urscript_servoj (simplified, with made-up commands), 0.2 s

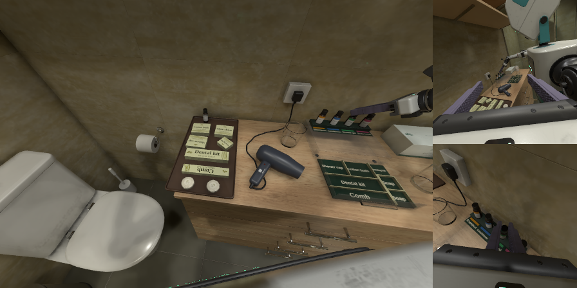R joints 92 78 -102 46 -42 56 -63, 551 -669 131, 69 19 -69, 26 -97 0, 19. L joints 1 45 56 126 -35 93 -32, 249 255 383, 18 -98 -7, -98 -18 -9, 128. Torso joints 372. Base. Camera 148 -13 489, 66 -11 -74, -17 -99 0
right: servoj([1.5989, 1.3675, -1.7745, 0.8073, -0.7406, 0.9707, -1.0986])
right: rq_move(217)
left: servoj([0.0143, 0.7782, 0.9774, 2.2009, -0.6054, 1.6155, -0.5501])
left: rq_move(0)
set_torso([0.372])
set_base([0.000, 0.000, 0.0000])

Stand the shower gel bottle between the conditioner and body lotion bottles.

right: servoj([1.5945, 1.3708, -1.7743, 0.8131, -0.7365, 0.9646, -1.1018])
right: rq_move(187)
set_base([0.000, 0.000, 0.0001])
